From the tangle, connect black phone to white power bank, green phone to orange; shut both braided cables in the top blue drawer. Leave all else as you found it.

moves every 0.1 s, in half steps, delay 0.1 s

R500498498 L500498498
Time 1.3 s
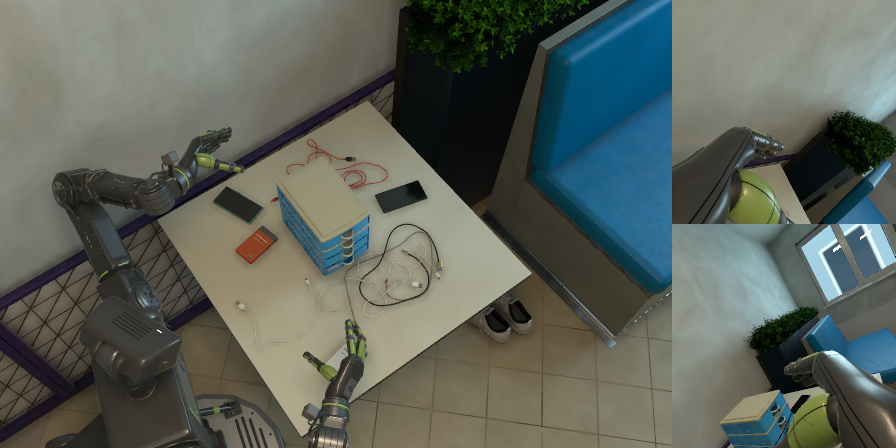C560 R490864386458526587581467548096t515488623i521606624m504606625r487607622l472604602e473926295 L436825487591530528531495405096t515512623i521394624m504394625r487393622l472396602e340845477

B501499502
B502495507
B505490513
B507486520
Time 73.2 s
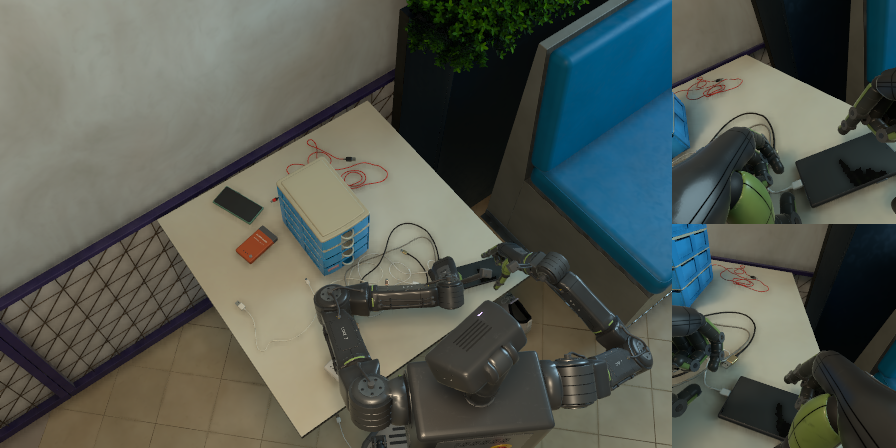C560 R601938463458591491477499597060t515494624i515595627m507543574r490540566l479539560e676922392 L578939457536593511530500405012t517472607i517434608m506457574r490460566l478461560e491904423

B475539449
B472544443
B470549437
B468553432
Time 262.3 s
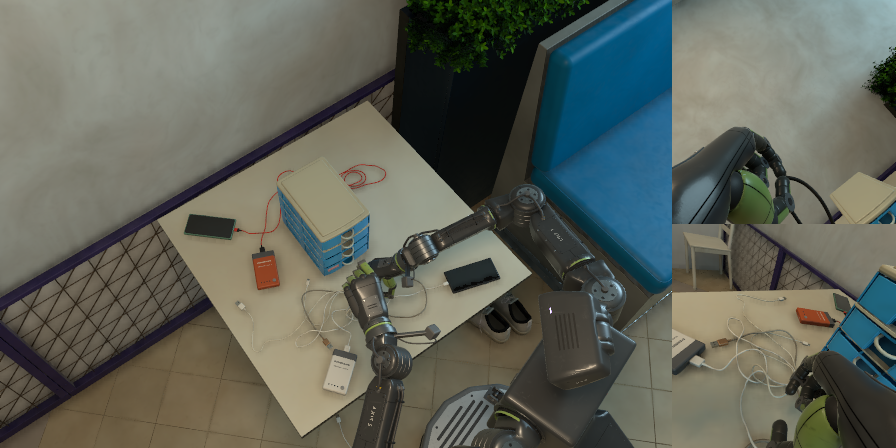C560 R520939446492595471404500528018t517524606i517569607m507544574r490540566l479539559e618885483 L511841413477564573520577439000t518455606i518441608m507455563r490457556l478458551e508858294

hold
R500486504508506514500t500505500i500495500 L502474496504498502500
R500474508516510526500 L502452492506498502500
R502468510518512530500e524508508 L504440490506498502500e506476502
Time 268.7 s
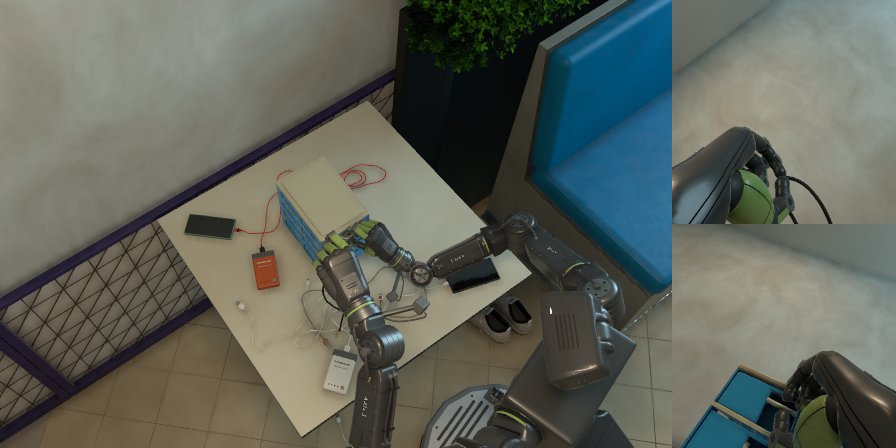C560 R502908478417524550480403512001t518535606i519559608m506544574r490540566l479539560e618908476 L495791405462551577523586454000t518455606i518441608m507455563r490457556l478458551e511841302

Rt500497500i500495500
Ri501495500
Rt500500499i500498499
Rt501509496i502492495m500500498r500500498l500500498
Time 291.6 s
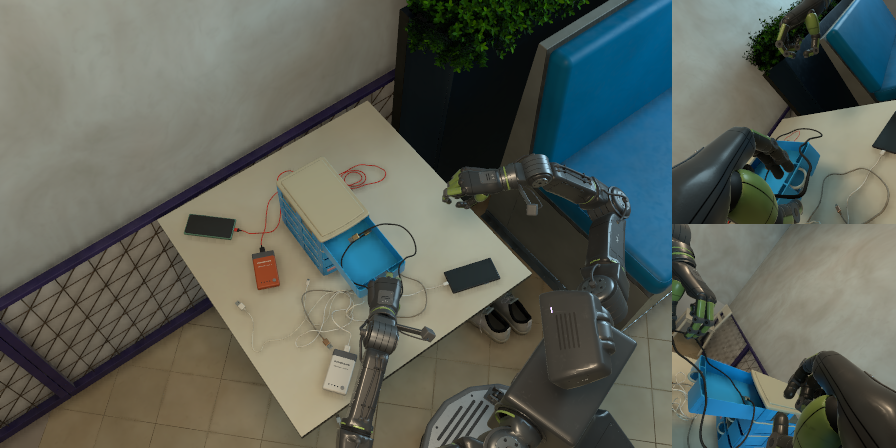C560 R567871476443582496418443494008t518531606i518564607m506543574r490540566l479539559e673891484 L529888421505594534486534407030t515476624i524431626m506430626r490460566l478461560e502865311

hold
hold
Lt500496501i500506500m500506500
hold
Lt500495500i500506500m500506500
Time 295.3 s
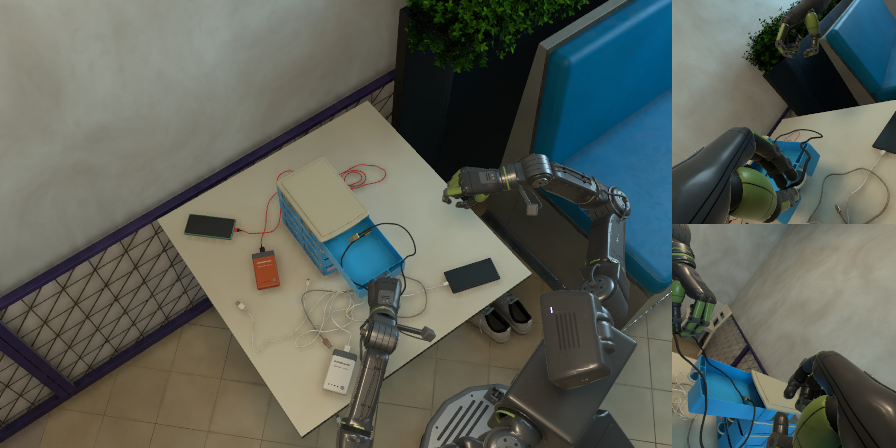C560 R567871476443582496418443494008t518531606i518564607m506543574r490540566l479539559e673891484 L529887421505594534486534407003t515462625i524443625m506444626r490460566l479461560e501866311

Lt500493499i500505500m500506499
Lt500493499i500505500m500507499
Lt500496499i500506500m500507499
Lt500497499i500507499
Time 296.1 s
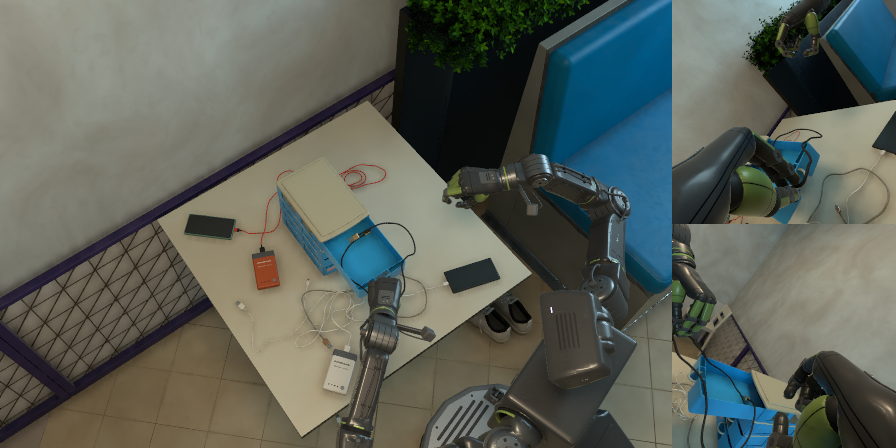C560 R567871476443582496418443494008t518531606i518564607m506543574r490540566l479539559e673891484 L529887421505594534486534407000t515461626i524448626m506449627r490460565l479461559e501866311

Li498508497r500500497l501499497
Lr500500497
Ll500500498
Lr500500497l500500498
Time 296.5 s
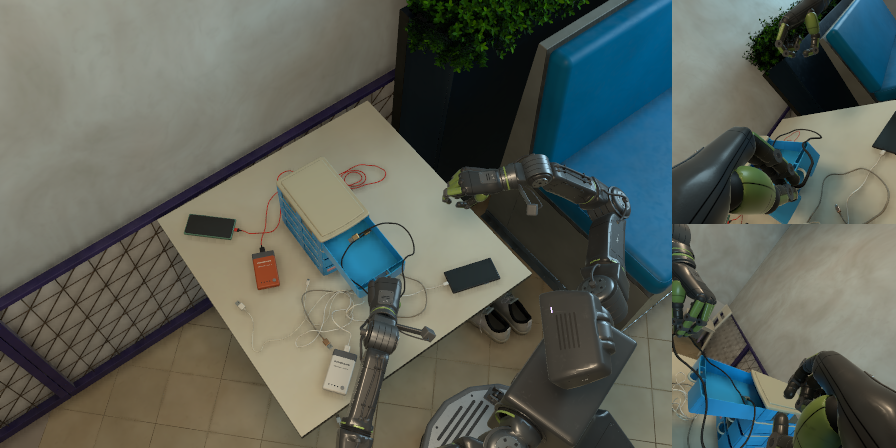C560 R567871476443582496418443494008t518531606i518564607m506543574r490540566l479539559e673891484 L529887421505594534486534407000t514460626i524449626m506449627r491460561l479460555e501866311

L500500500l500500498
L490506520498498502500r499500497l500499498e498490522
L478514540494494506500r499499498l500499498
L472516552492494508500
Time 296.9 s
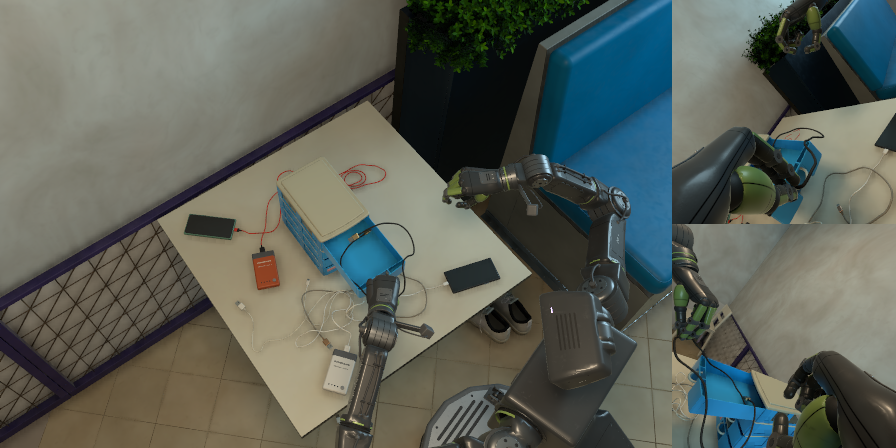C560 R567871475443582496418443494008t518531606i518564607m506543574r490540566l479539559e673891484 L528888423505594533487534407000t514460626i524449626m506449627r491460559l479460553e501865313

L472518554492494506500r500499499l500499498
L472516552492494506500r500499499
L470512552490496504500
L472508554488498502500r500499499
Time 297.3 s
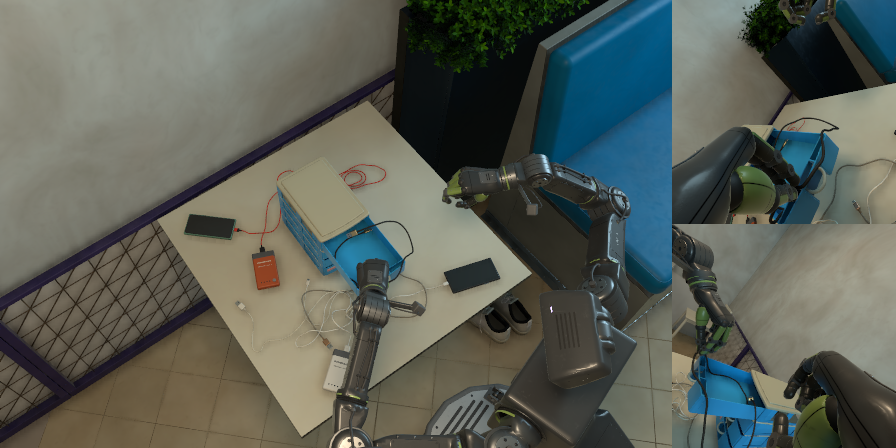C560 R567871476443582496418443494008t518531606i518564607m506543574r490540566l479539559e673891484 L521892436498596526490526404000t514460626i524450625m506449627r490459557l478459551e500864325

L472506554486498500500r500499499
L472508552486498500500
L474512546486500500500r500499499e514492564
L484520534488500500500
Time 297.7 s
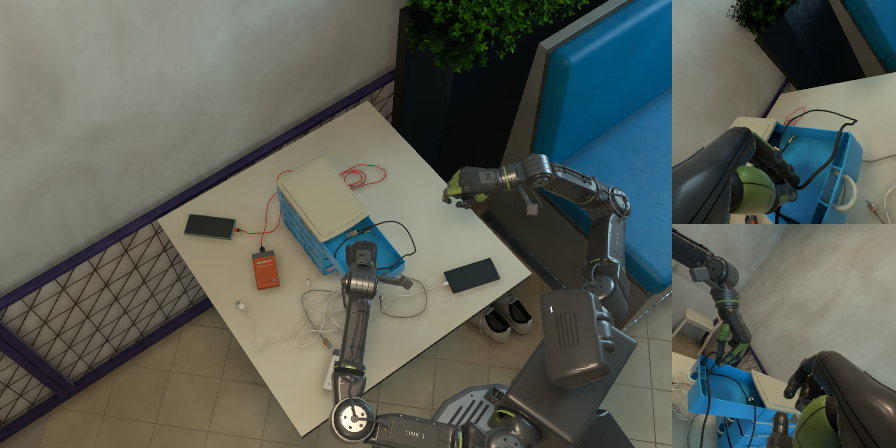C560 R567871476443582496418443494008t518531606i518564607m506543574r490540566l479539559e673891484 L515894448498599516491516402000t514460626i524450625m506449627r490458556l478458551e502863340

L490526524492500500500
L492532520494500500500
L492534520494500500500
L492528524498500502500
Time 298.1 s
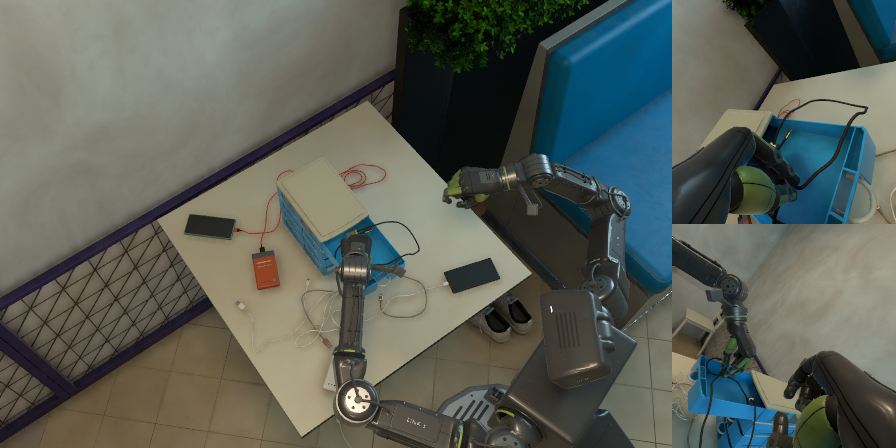C560 R567871476443582496418443494008t518531606i518564607m506543574r490540566l479539559e673891484 L513900453499600509490509401000t514460626i524450625m506449627r490457556l478458551e504864350

L490522526502498504500
L488518528506498506500
L488516528508500506500
L492510518
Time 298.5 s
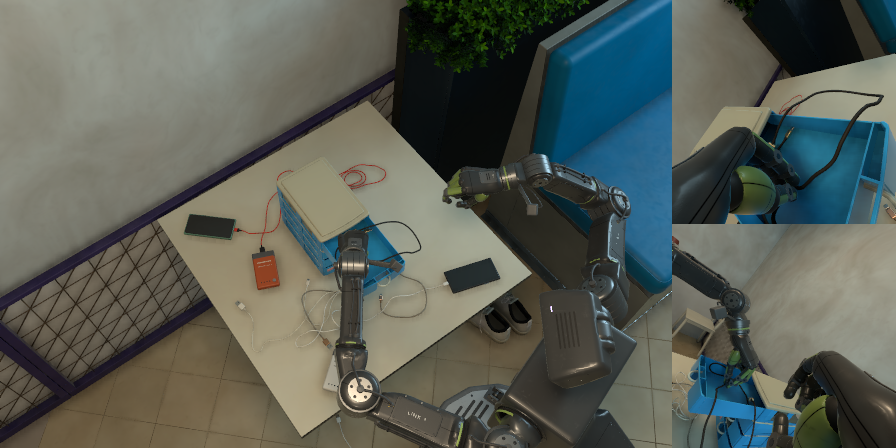C560 R567871476443582496418443494008t518531606i518564607m506543574r490540566l479539559e673891484 L510905459497599510491509401000t514460626i524450625m506449627r490457556l478458551e506867355

hold
L500496498
hold
hold
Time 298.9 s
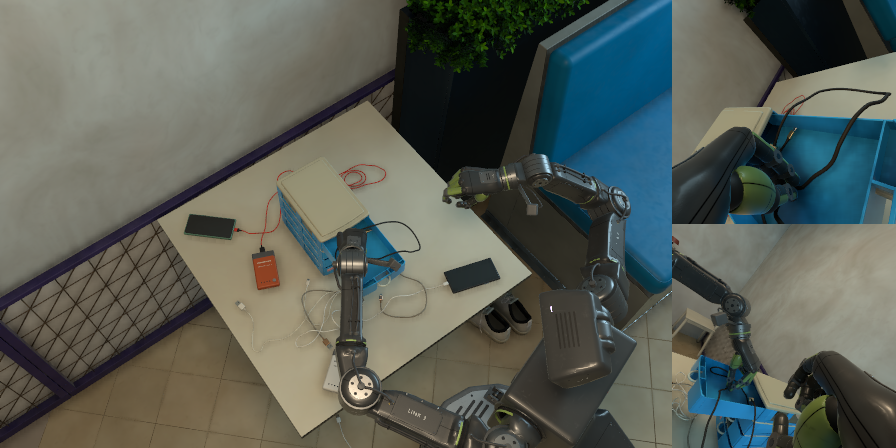C560 R567871476443582496418443494008t518531606i518564607m506543574r490540566l479539559e673891484 L509907462495599512490511401000t514460626i524450625m506449627r490457556l478458551e507868357

hold
hold
hold
hold
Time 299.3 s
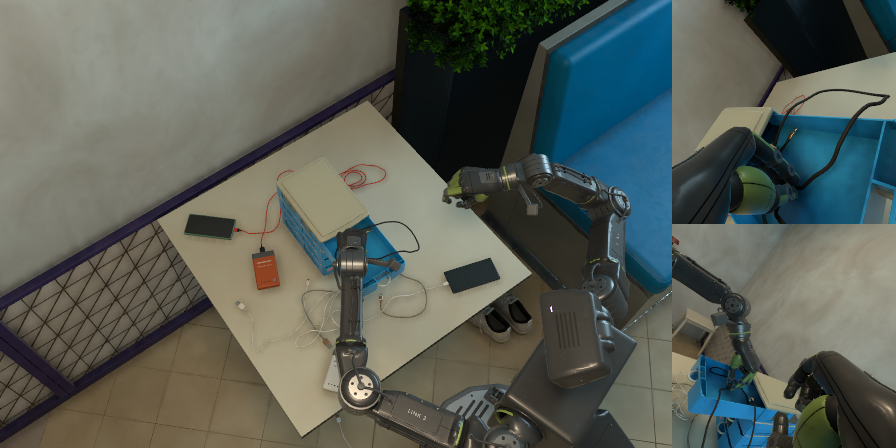C560 R567871476443582496418443494008t518531606i518564607m506543574r490540566l479539559e673891484 L509907462495599512490511401000t514460626i524450625m506449627r490457556l478458551e506868357

hold
hold
Rt500499501i500500502m500500501
Rt500495507i499507509m500501508
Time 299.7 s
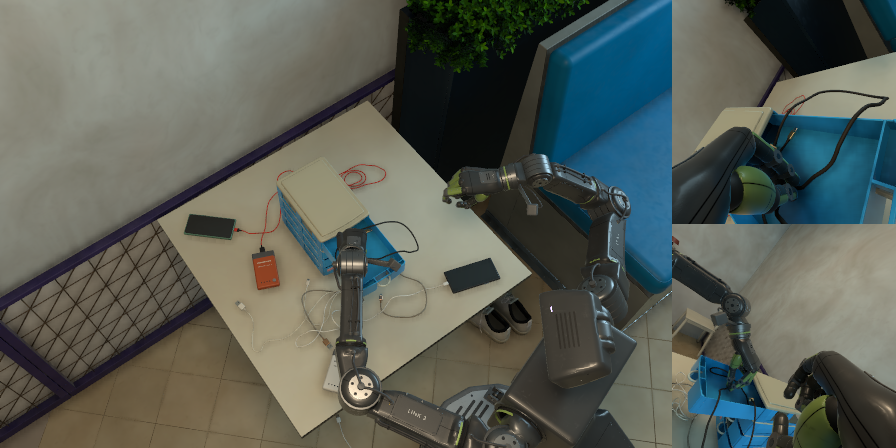C560 R567871476443582496418443494008t518530606i518564607m506543574r490540566l479539559e673891484 L509907462495599512490511401000t514460626i524450625m506449627r490457556l478458551e506868357

Rt500481516i498520516m499506527
Rt500468517i504534515m498532546
Rt499467510i504531507m498554541
Rt498476502i506519501m501551524
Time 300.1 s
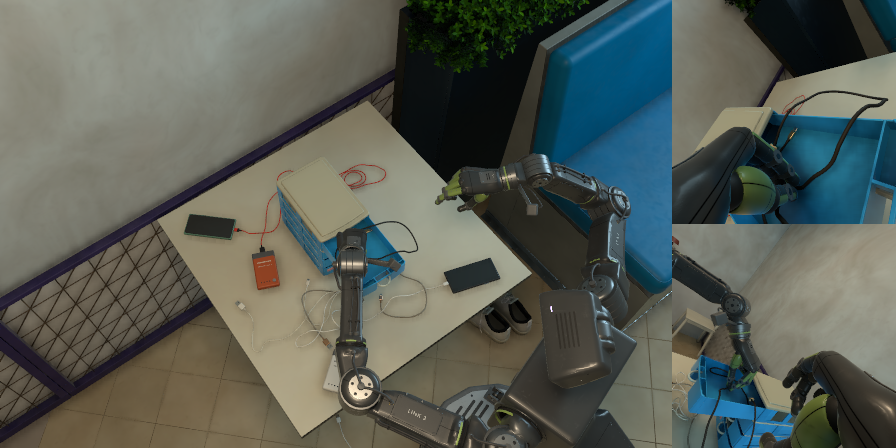C560 R567871476443582496418443494054t518506624i518593626m505558612r490540566l479539559e673891484 L509907462495599512490511401000t514460626i524450625m506449627r490457556l478458551e506868357

Rt497487498i504508499m502533505
Rm502516500
hold
Rt500499500
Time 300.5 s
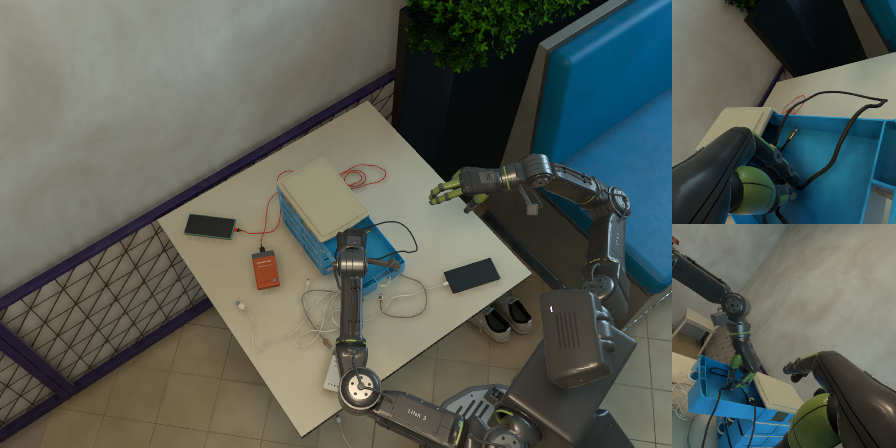C560 R567871476443582496418443494096t515488623i523605625m506604625r490540566l479539559e673891484 L509907462495599512490511401000t514460626i524450625m506449627r490457556l478458551e506868357

R498502498t500510501i500490500m500488500
R496512498500500498500t500512501i500488500
R492520498502502496500t500514501i500488500m500488500
R490524498504502496500t500509501i501489500m500488500
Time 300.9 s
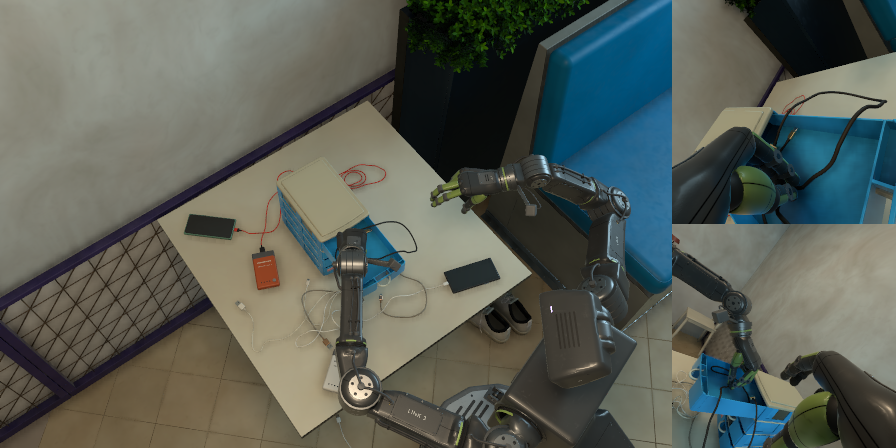C560 R566873476444583496418444494083t515496624i523594625m506595625r490540566l479539559e673892484 L509907462495599512490511401000t514460626i524450625m506449627r490457556l478458551e506868357

R490524498502502496500i500487500m500488500
R490524500502504496500t500503499i500488500m500488500
R490522500502504496500t500501498i500488500m500488500
R490522498504502494500t500507499i500488500m500488500
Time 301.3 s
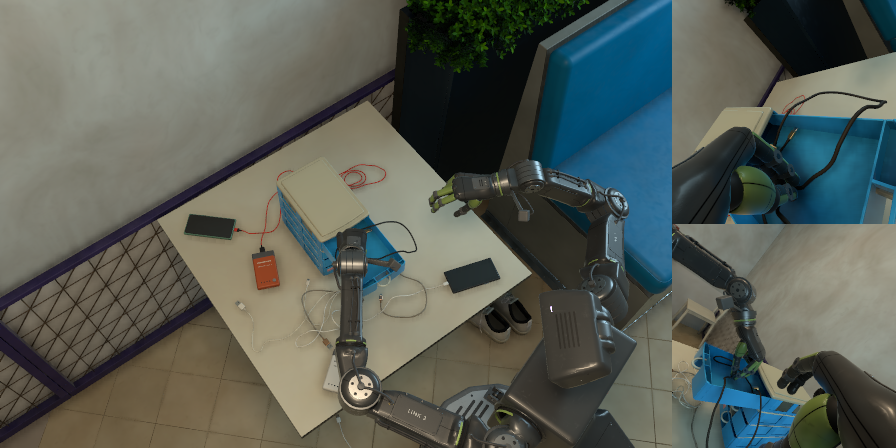C560 R564879477446584499416446495061t515504625i523580625m506581625r490540566l479539559e673893484 L509907462495599512490511401000t514460626i524450625m506449627r490457556l478458551e506868357

R490524498504502494500t500510500i500495500m500493500
R490524500502502496500t500511500i500495500m500495500
R490524500502502496500t500511500i500498500m500497500
R490524500502502496500t500511500
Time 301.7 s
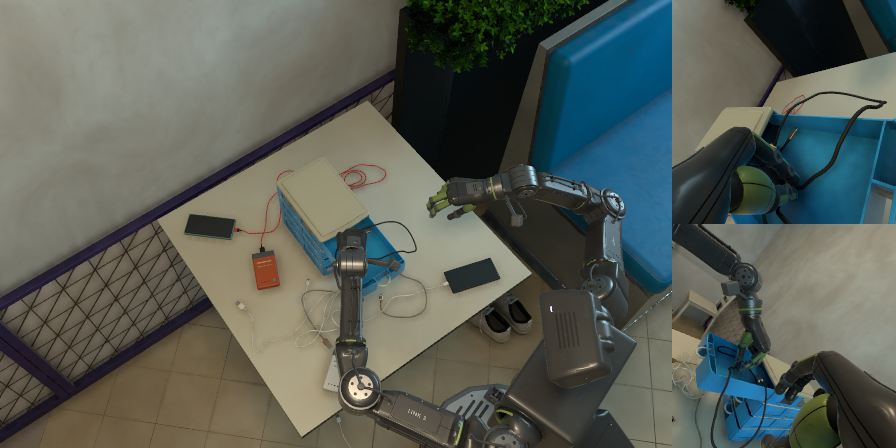C560 R562884477449586501414449495041t515515625i524571625m506571625r490540566l479539559e671894484 L509907462495599512490511401000t514460626i524450625m506449627r490457556l478458551e506868357

R490522500502502496500t500503499i500497499m500497499
R490522500502502494500t500502500i500499500m500499500
R490524500500502494500t500503499i500499500m500499500
R490522500498502494500t500508499i500498500m500498500r500500499l500500499
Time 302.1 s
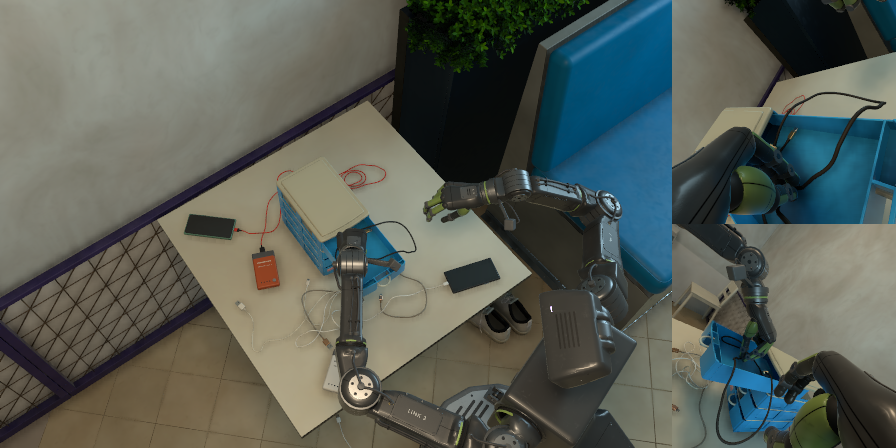C560 R560890478453588503412453496032t515521624i524568625m506568625r490540566l479539559e669896484 L509907462495599512490511401000t514460626i524450625m506449627r490457556l478458551e506868357

R490524500498502494500t500501500i500501500m500501500r500500501l500499500
R490522500500502494500t500500501l500500501
R490524500498502494500r500500501l500500501
R490524500498502492500
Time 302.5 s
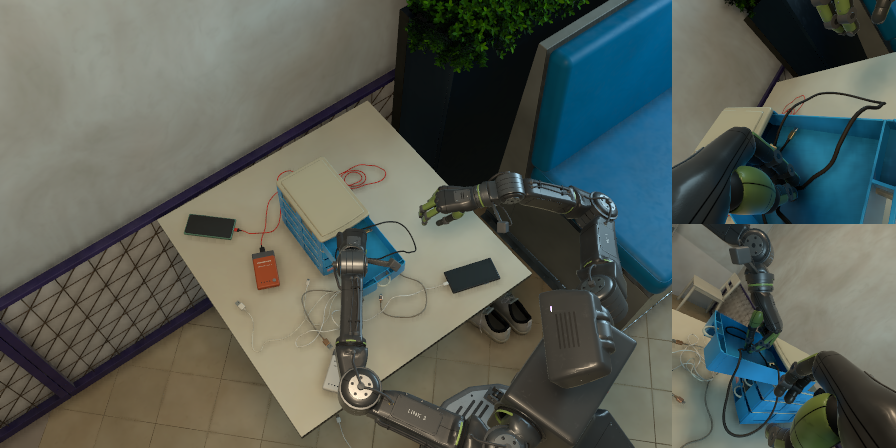C560 R558895478456590502410456497029t515524624i524568625m506569625r490540566l479539559e667898484 L509907462495599512490511401000t514460626i524450625m506449627r490457556l478458551e506868357

R490524500498502492500
R490522500498502494500
R490524500498502494500
R490524500498500494500
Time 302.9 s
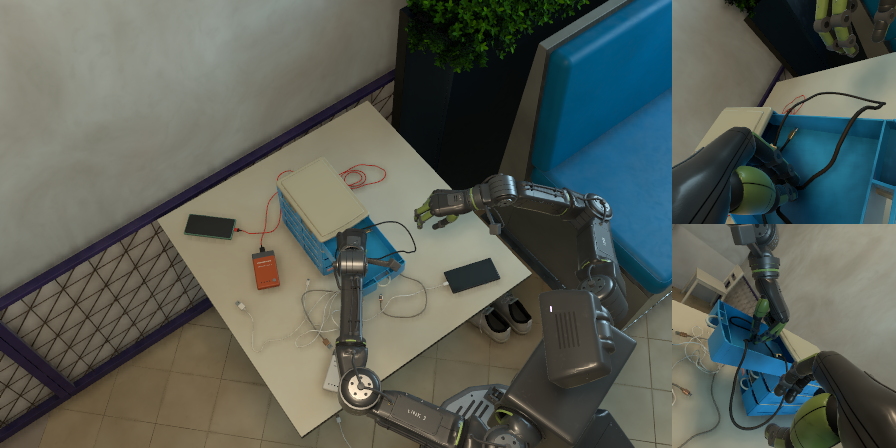C560 R556902479462592501408462500030t515524625i524569625m506569625r490540566l479539560e664900484 L509907462495599512490511401000t514460626i524450625m506449627r490457556l478458551e506868357

R490526500500500494500
R490536500500502496500
R490544500500502498500
R488548498500500498500
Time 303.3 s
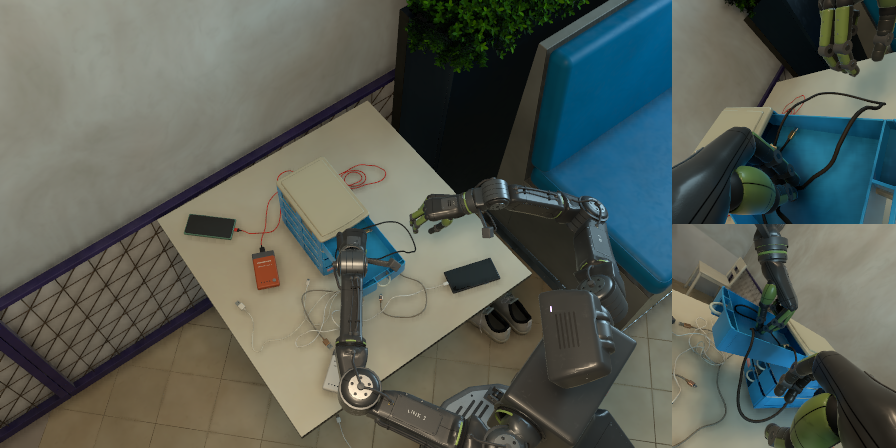C560 R554908479465594501406465500030t515524625i524569625m506569625r490540566l479539560e662902484 L509907462495599512490511401000t514460626i524450625m506449627r490457556l478458551e506868357

R486548498
R486542498
R488532498
R494516496
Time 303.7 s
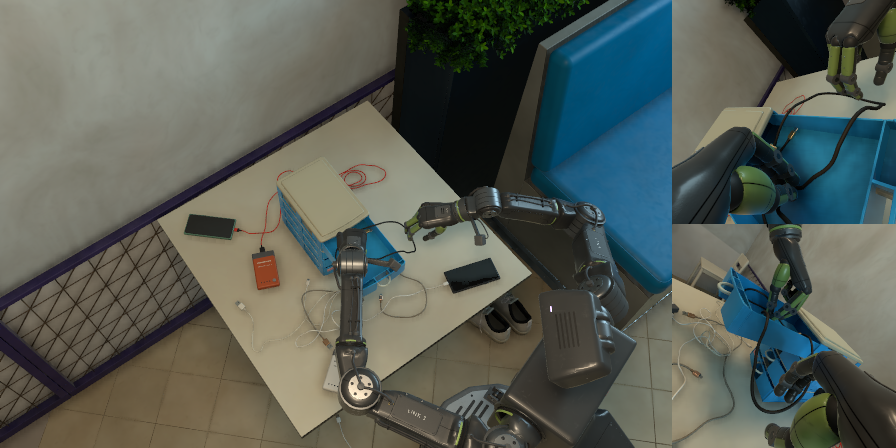C560 R551919480466594500406466500030t515524625i524569625m506569625r490540566l479539560e661907482 L509907462495599512490511401000t514460626i524450625m506449627r490457556l478458551e506868357

hold
hold
Rt500507499i500496500m500495500
hold
Ri500496500m500495500
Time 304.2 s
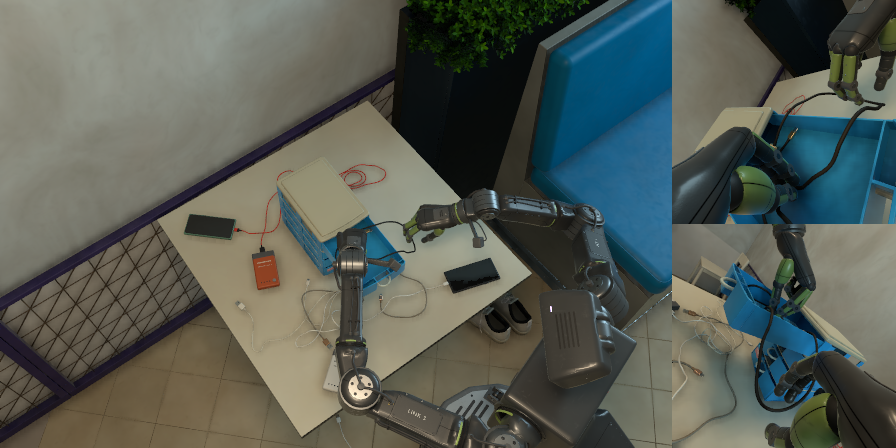C560 R550920479466594500406466500028t515525625i524569625m506569625r490540566l479539560e661908481 L509907462495599512490511401000t514460626i524450625m506449627r490457556l478458551e506868357

Rt500504500i500496500m500495500
Ri500496500m500495500
Rt500502500i500496500m500495500
Rt500503500i500495500m500495500
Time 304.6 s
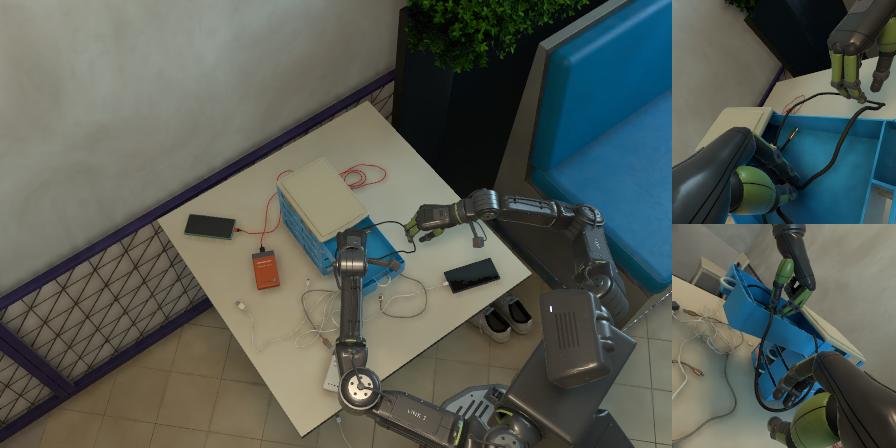C560 R550920479466594500406466500017t515531624i524564625m506563625r490540566l479539560e661908481 L509907462495599512490511401000t514460626i524450625m506449627r490457556l478458551e506868357

Rt500504500i500495500m500495500
Ri500495500m500495500
Rt500504500i500495500m500495500
Rt500504500i500495500m500495500
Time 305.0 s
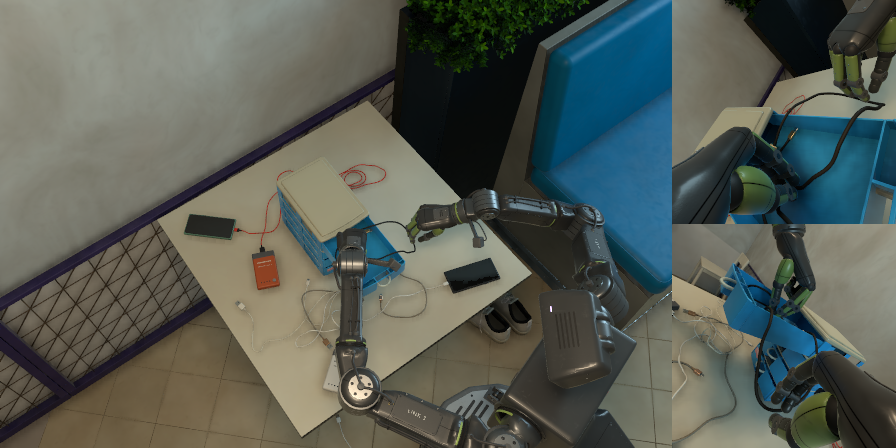C560 R550920479466594500406466500007t515535624i524558625m506556625r490540566l479539560e661908481 L509907462495599512490511401000t514460626i524450625m506449627r490457556l478458551e506868357

Rt500504500i500495500
Rt500504500i500496500
Rt500504500
Rt500503499i499498499m500498499r500500499l500500499
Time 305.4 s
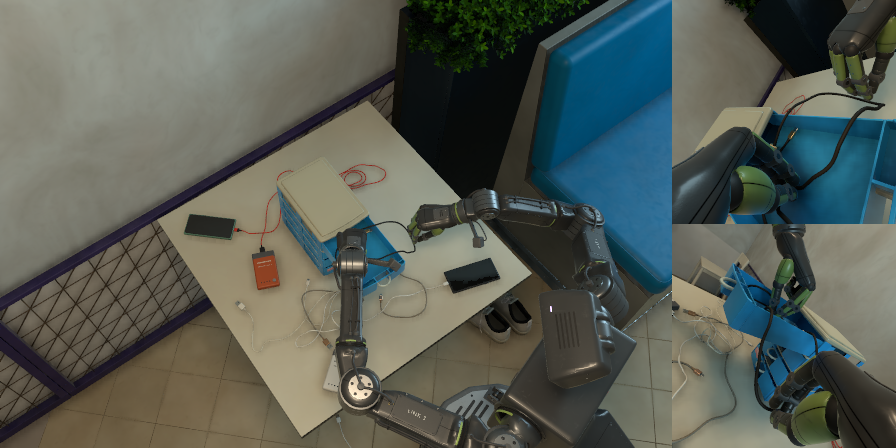C560 R550920479466594500406466500000t516540624i524552626m506551625r490540566l479539560e661908481 L509907462495599512490511401000t514460626i524450625m506449627r490457556l478458551e507868357

Rt500507497i499495498m500496498r500500497l500500498
Rt500509497i499495498m500495498l501500497
Rt500506498i499497499m500497499
Rt500500499i500503500m500503499r500500501l501500500
Rt500492500i500510500m500511500r500500502l500500502
Rt500488500i501514501m501513500
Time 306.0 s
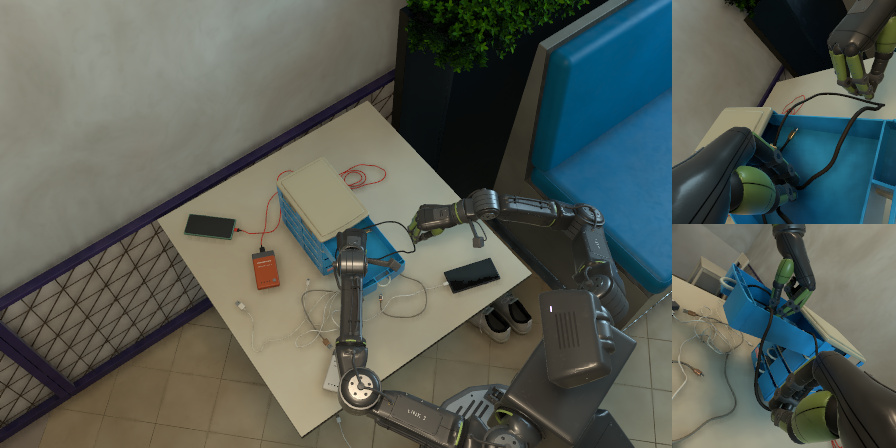C560 R550920479466594500406466500000t515542624i524550625m507550625r490540564l479539557e661908481 L509907462495599512490511401000t514460626i524450625m506449627r490457556l478458551e507868357

Rt500489501i500511500m500511501
Rr500500501
hold
hold
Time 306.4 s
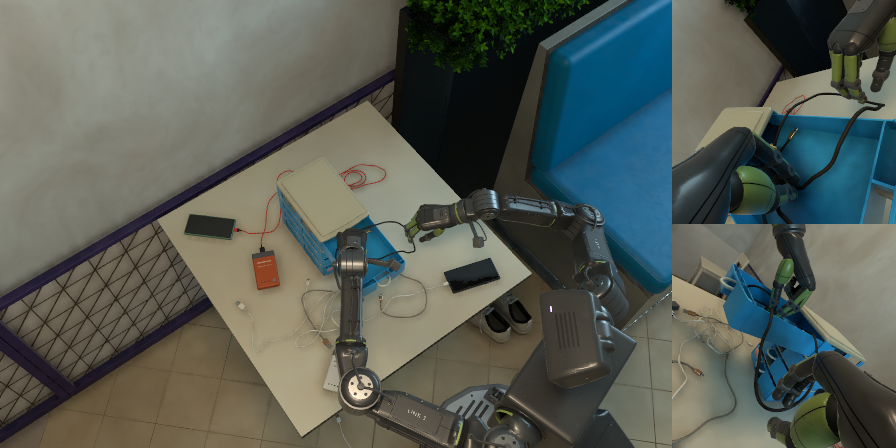C560 R550920479466594500406466500019t515530624i524564625m507564625r490540566l479539559e661908481 L509907462495599512490511401000t514460626i524450625m506449627r490457556l478458551e506868357

R500500498
R496506498
R494514498
R492516498
R494514498
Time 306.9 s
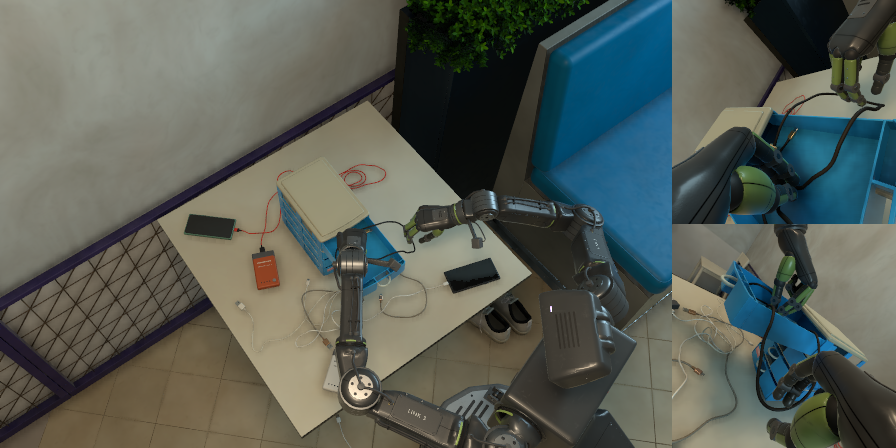C560 R550922479466594500406466500019t515530624i524564625m507564625r490540566l479539559e661909481 L509907462495599512490511401000t514460626i524450625m506449627r490457556l478458551e506868357

hold
hold
R500498496t500504500i500498500m500496500
Rt500505500i500496500m500495500
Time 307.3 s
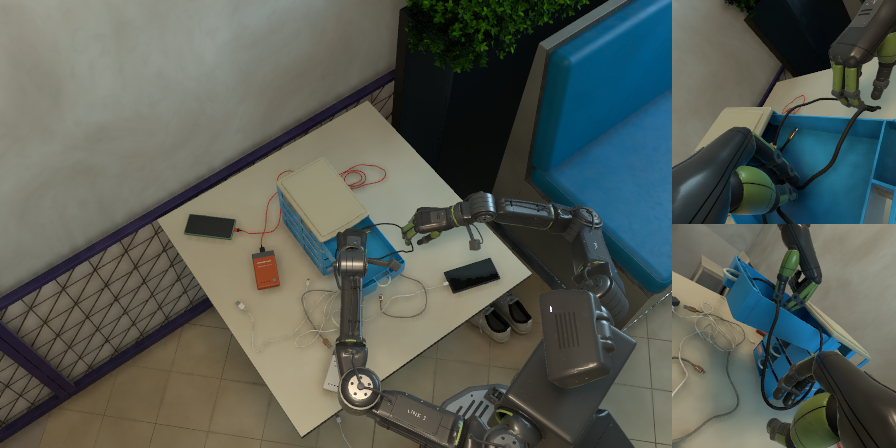C560 R549924480466594500406466500019t515530624i524564625m507564625r490540566l479539559e660910481 L509907462495599512490511401000t514460626i524450625m506449627r490457556l478458551e506868357

Rt500505500m500495500
Rt500505500i500496500m500494500
Rt499504500i500496500m500494500
Rt499504500i500496500m500494500
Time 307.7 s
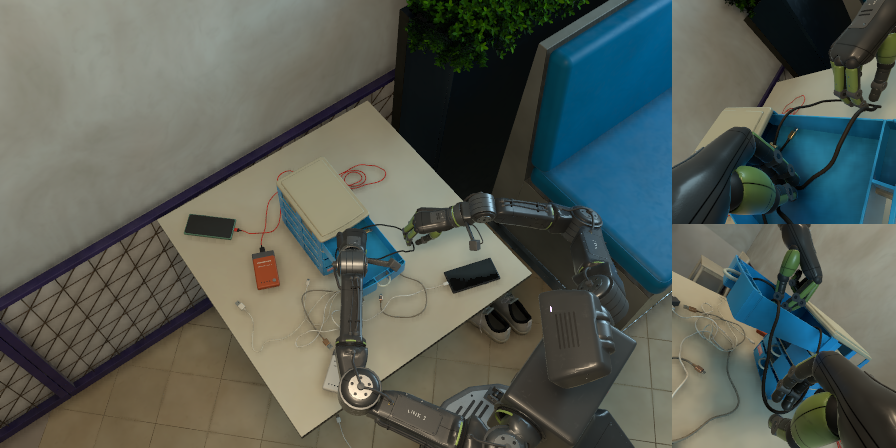C560 R549924479466594500406466500009t516535624i524560625m507559626r490540566l479539559e660910481 L509907462495599512490511401000t514460626i524450625m506449627r490457556l478458551e507868357

Rt500504500i500496500m500494499
Rt500505500i500496500m500494499
Rt500505500i500495500m500494500
Rt500506500i500495500m499495500
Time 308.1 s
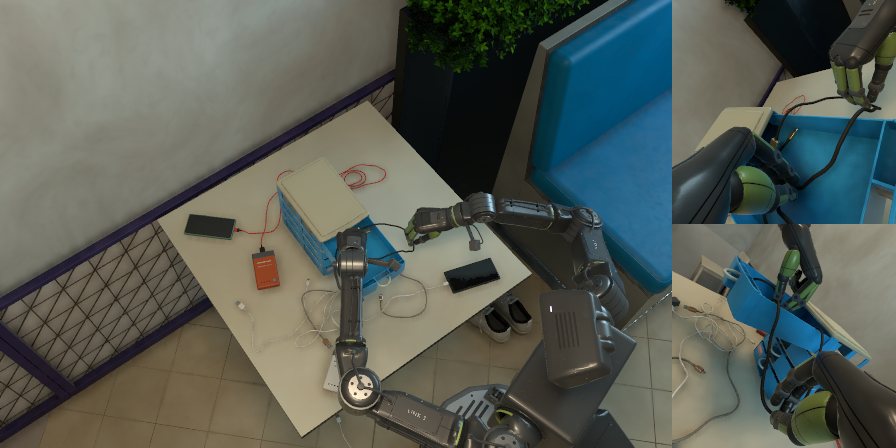C560 R549924479466594500406466500000t515540625i524555625m507552625r490540566l479539559e660910481 L509907462495599512490511401000t514460626i524450625m506449627r490457556l478458551e506868357

Rt500506500i500495500
Rt500506499i500495499
Rt500504498i499498499m500496498
Rt500511497i498495499m500493497r500500499l500500499
